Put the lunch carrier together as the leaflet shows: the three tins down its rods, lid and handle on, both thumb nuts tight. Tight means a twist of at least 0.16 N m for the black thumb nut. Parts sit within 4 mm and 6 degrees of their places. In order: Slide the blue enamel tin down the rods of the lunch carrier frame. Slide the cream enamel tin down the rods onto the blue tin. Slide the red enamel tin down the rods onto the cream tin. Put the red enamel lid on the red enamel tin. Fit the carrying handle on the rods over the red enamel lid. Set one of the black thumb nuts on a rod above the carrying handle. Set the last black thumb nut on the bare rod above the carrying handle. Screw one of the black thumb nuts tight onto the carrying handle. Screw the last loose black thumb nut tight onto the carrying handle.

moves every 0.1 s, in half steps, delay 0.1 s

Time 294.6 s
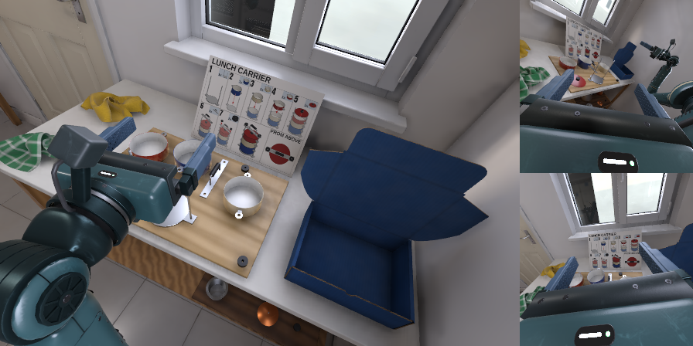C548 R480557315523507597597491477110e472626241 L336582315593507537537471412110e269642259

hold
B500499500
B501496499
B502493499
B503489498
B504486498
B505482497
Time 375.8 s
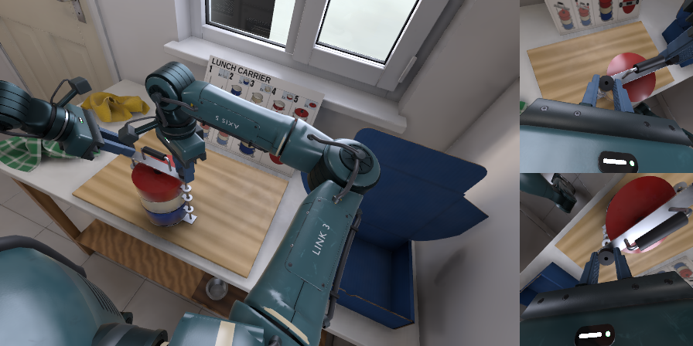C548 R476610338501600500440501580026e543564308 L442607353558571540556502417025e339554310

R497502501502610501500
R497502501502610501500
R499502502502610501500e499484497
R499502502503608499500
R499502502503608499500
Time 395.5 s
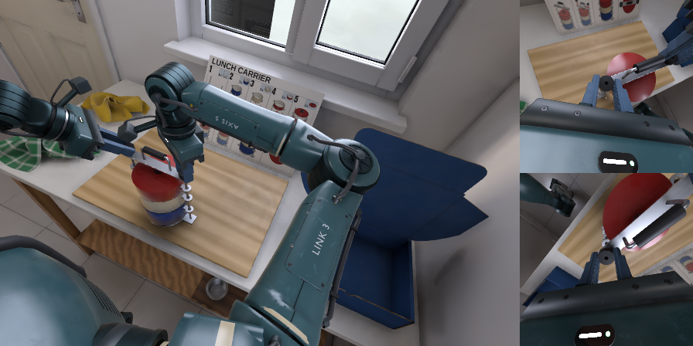C548 R476610338501600500448500586026e543565309 L442607353557571540556502417025e339554310

R499500502502610501500e499482497
R498500499502610501500
R497500501503610499500
R499500502503608499500
R499500502502608501500
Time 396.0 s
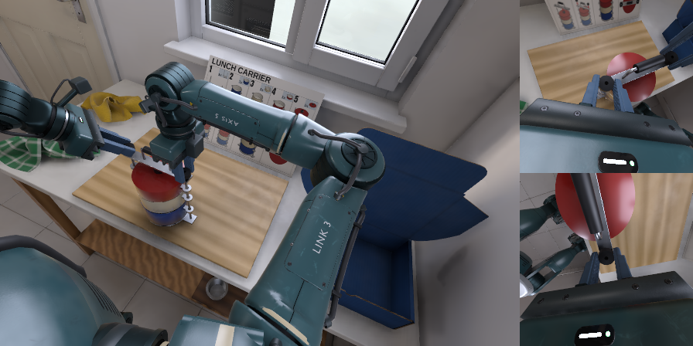C548 R476610338502600500548499588026e543561308 L442607353557571540556502417025e339554310

R499500502502610501500
R499500502503610499500
R499500502503610499500
R499500502503610499500e501482496
R499500502503610499500
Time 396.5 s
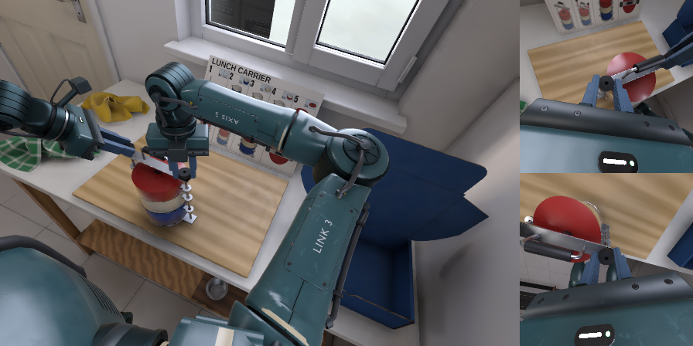C548 R476610338501600500600499503026e543559307 L442607353557571540556502417025e339554310

R500500500503608499500
R500500500502608501500
R500500500500610500500
R500500500500610500500
R500500500502610501500e496478495
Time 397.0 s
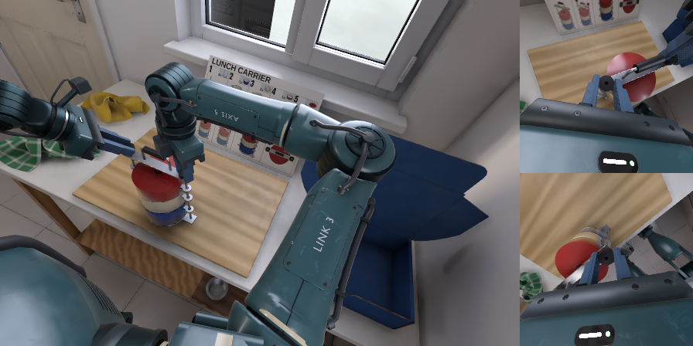C548 R476610338501600500554500416026e543555307 L442607353558571540556502417025e339554310

R500500500500610500500
R500500500500602500500
R498500499501572498500e488456490
R498500499501538498500e473416475
R500500500500516500500e476432478
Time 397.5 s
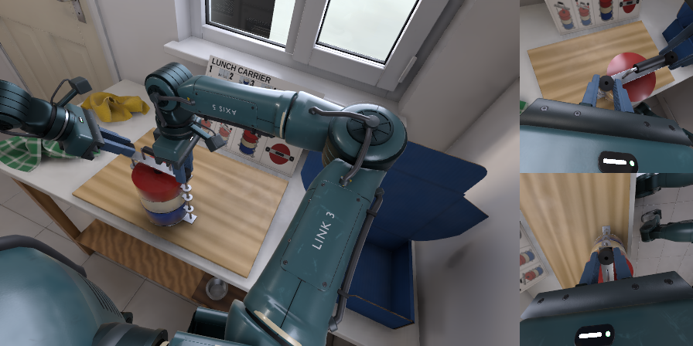C548 R476610338501600500472500404026e541548305 L442607353557571540556502417025e339554310

hold
R500500500500500500500
hold
R500500500500498500510
R502500501500492500508
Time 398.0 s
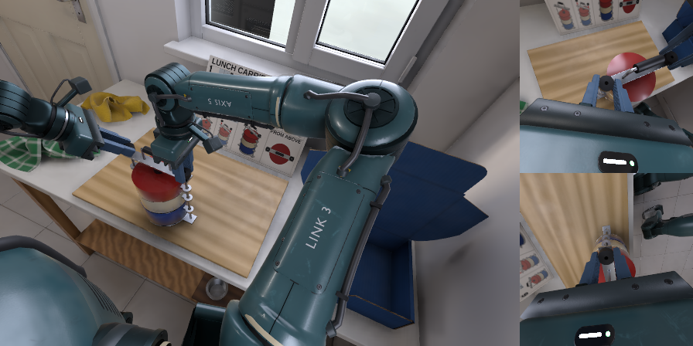C548 R476610338501600500469501405026e538539302 L442607353558571540556502417025e339554310

R502498501500480500500
R500498500500444500500
R500500500500408500500
R501500498498394499500
R500500500498392499500
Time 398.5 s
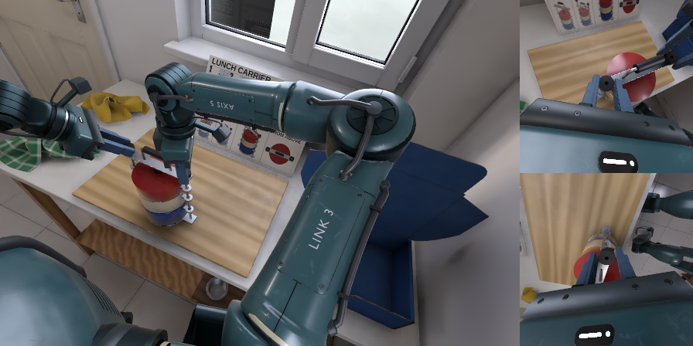C548 R476610338501600501519500402033e540542303 L442607353558571540556502417025e339554310

R500500500499392502500
R500500500499392502500
R500500500500390500500e504514505
R500500500498390499500
R500500500498392499500
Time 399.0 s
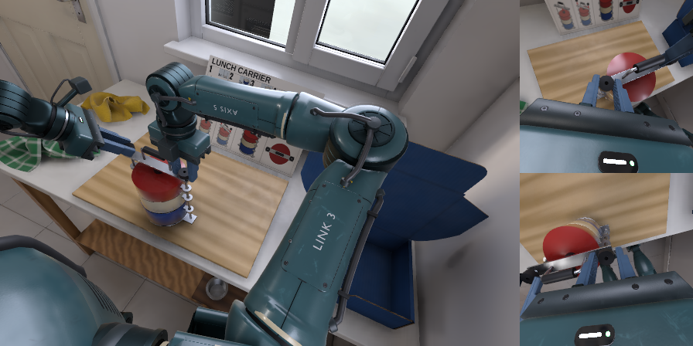C548 R476610338501600500594499467033e542548305 L442607353557571540556502417025e339554310

R500502500500392500500
R500500500500392500500
R500500500500392500500
R500500500500390500500
R500500500498390499500e501510503
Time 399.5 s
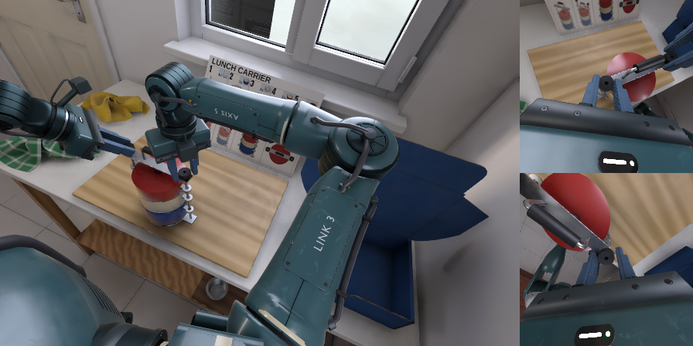C548 R476610338501600501577499564033e543553306 L442607353558571540556502417025e339554310

R500500500498392499500
R500500500498392499500
R500500500497392501500
R500500500499392502500
R500500500500390500500
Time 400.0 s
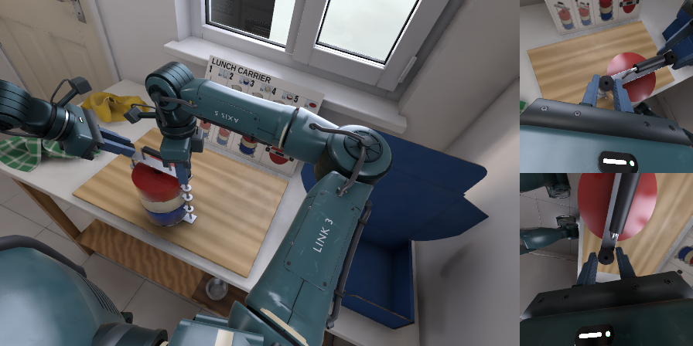C548 R476610338501600500485500599033e543557307 L442607353558571540556502417025e339554310

R500500500500390500500e499506502
R498500499498392499500
R500500500498392499500
R500500500500390500500
R500500500500398500500
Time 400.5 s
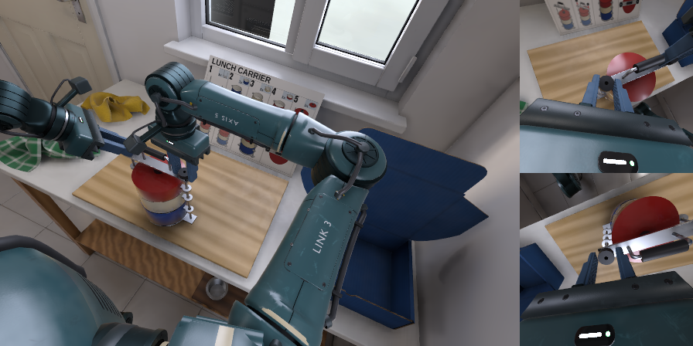C548 R476610338501600500407501537033e543560308 L442607353558571540555502417025e339554310

R500500500498438499500
R500500500500478500500
hold
hold
R500500500498510499488
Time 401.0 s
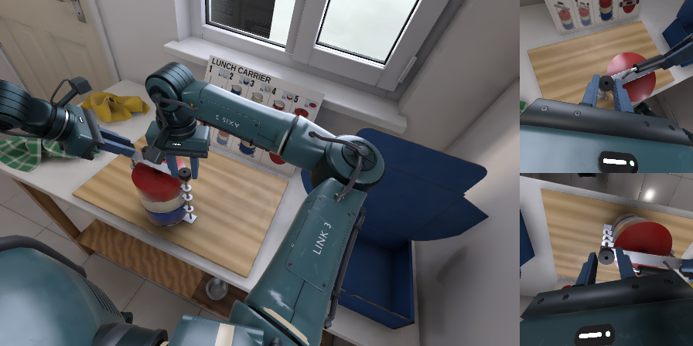C548 R476610338501600501400501499033e544562308 L442607353558571540556502417025e339554310

R500500500500522500500
R500500500500556500500
R500500500500592500500e499484497
R500500500502606501500
R500500500502608501492
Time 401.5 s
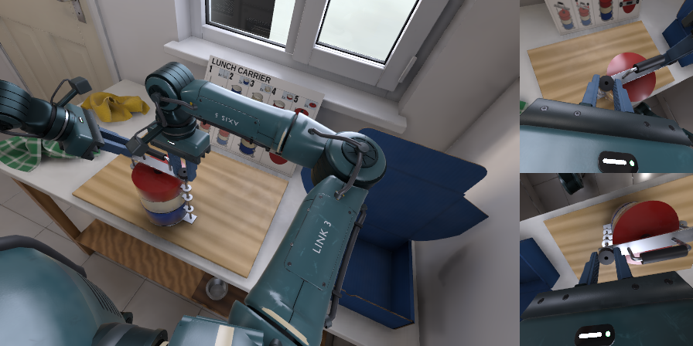C548 R476610338501600500413501549027e543561308 L442607353558571540556502417025e339554310

R500500500500610500500
R500500500502610501500
R500500500503610499500e498482496
R500500500503610499500
R500500500503608499500
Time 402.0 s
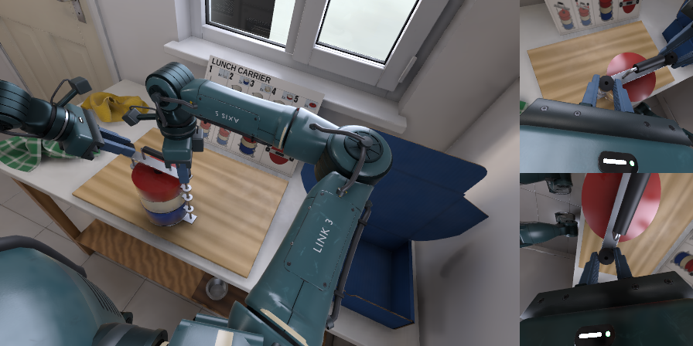C548 R476610338501600500498500600027e543557307 L442607353558571540555502417025e339554310

R500500500502608501500
R499500502503610499500
R499500502503610499500e496478495
R499500502503608499500
R500500500503606499500
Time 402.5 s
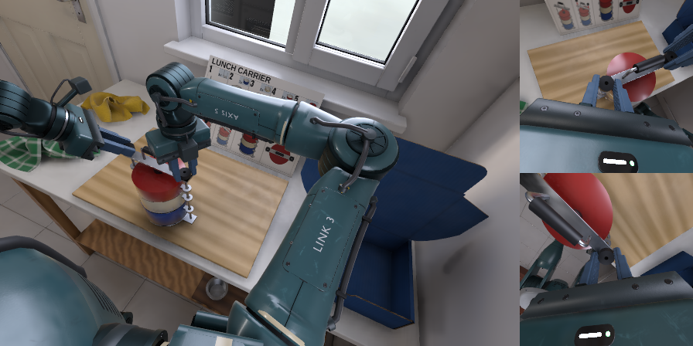C548 R476610338501600500585500553027e543553306 L442607353558571540556502417025e339554310

R500500500503586499500
R500500500501564498500
R500500500501554498500
R500500500501552498500
R500500500501552498500
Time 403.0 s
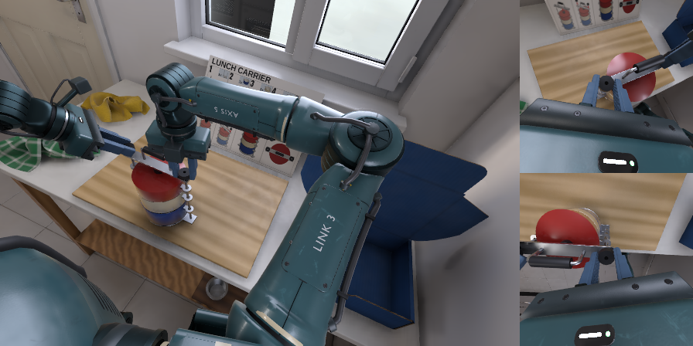C548 R476610338500600500599500485027e542550305 L442607353558571540556502417025e339554310

R500500500501554498500
R500500500501554498500e495484497
R500500500500550500500
R500500500500480500500 L500500500
R500500500500458500504
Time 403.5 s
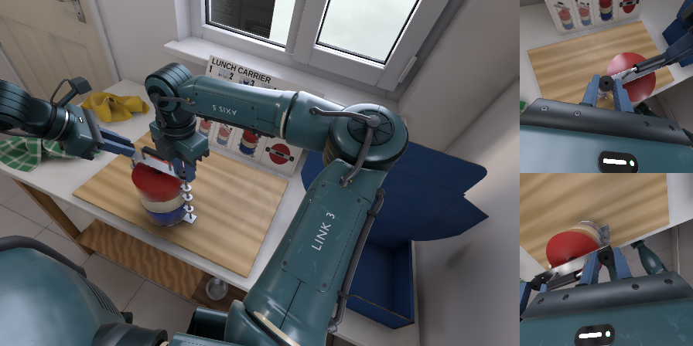C548 R476610338501600500584499446026e542547304 L442607353558571540556502417025e339554310

hold
hold
hold
R500500500500516500500
R500500500500532500500
R500500500500524500500
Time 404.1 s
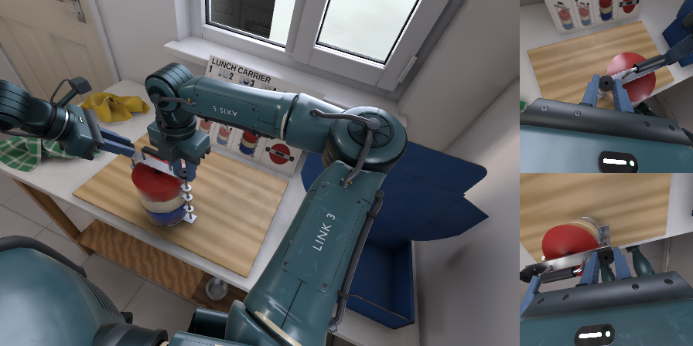C548 R476610338501600501590500456025e542548305 L442607353558571540556502417025e339554310

R500500500500510500500
hold
hold
R500500500500518500490
R500500500500534500500
